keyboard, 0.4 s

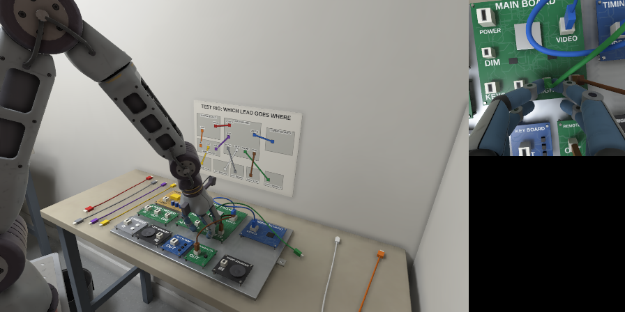R -77 487 676, 17 96 24, 84 -1 -54, 2, tips 18 -7 145, 18 11 145, -18 28 147, -18 -27 147. Base. Camera 531, 1 35 94, 100 -3 0

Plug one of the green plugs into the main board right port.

> f6 w1 x2
